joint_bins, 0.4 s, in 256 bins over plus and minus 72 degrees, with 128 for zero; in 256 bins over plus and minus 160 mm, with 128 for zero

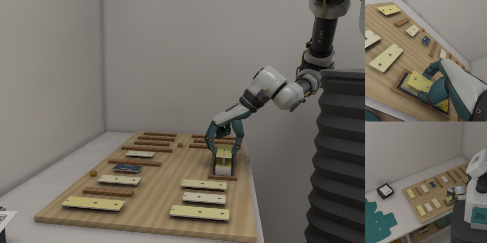R joints -45 20 131 -23 -71 73, 192 -361 79, 1 -2 -100, 61 -79 2, 36, tips 15 21 124, 24 72 125, 6 72 125, -10 43 56, -22 42 51. Torso joints 443. Base. Camera 907 210 341, -68 -71 -20, -72 69 2

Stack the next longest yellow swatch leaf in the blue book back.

128 127 126 127 129 128 57 128 128 128 128 128 128 128 128 128 128 128 128 128 128 128 128 128 128 128
